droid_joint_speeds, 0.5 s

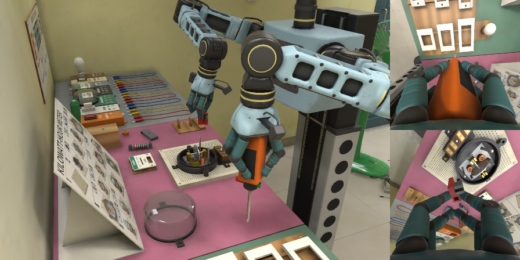R joints 114 29 -106 125 -85 86 -131, 366 -88 171, 17 -18 -97, 72 69 0, 10, tips 18 -12 130, 19 14 131, -19 5 128, -19 -6 128. L joints 101 77 -82 102 -84 108 22, 432 394 258, 0 0 -100, 100 -9 0, 19, tips 19 17 130, 19 -18 130, -19 -17 130, -19 17 130. Torso joints 675. Base. Camera 718 868 612, -30 -84 -45, -94 34 -1

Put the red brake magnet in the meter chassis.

[0.00, 0.02, 0.00, 0.01, -0.01, 0.00, -0.01, 1.00, 0.000, 0.000, 0.000, 0.000, 0.000, 0.000, 0.000, 0.000, 0.000, 0.000, 0.000, 0.000, 0.00, -0.01, 0.00, 0.00, 0.00, 0.00, 0.02, 0.96, 0.000, 0.000, 0.000, 0.000, 0.000, 0.000, 0.000, 0.000, 0.000, 0.000, 0.000, 0.000, 0.000, 0.014, -0.080, 0.238]
